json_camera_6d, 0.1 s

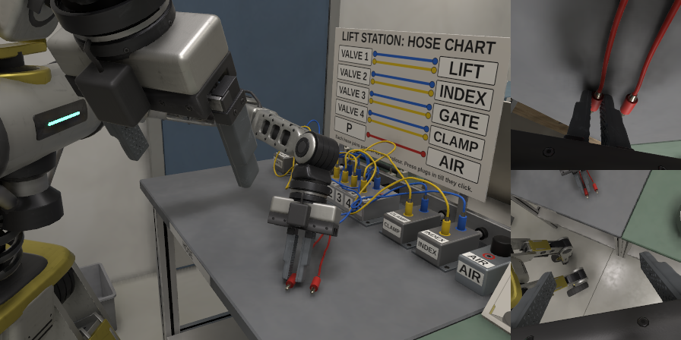R -56 -12 379, 20 64 74, 89 20 -41, 100. L 64 172 762, -20 97 -13, 91 13 -39, 12. Base. Camera 431, 0 -94 -33
{"right": {"position": [-0.056, -0.012, 0.379], "rotation": [0.414, -0.738, 0.532, 0.889, 0.201, -0.412], "gripper": 0.100}, "left": {"position": [0.064, 0.172, 0.762], "rotation": [0.360, 0.190, 0.913, 0.912, 0.134, -0.387], "gripper": 0.012}, "base": [0.000, 0.000, 0.000]}

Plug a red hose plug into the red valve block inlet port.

{"right": {"position": [-0.057, -0.012, 0.379], "rotation": [0.414, -0.738, 0.532, 0.889, 0.201, -0.412], "gripper": 0.100}, "left": {"position": [0.064, 0.154, 0.756], "rotation": [0.360, 0.191, 0.913, 0.912, 0.133, -0.387], "gripper": 0.000}, "base": [0.000, 0.000, 0.000]}
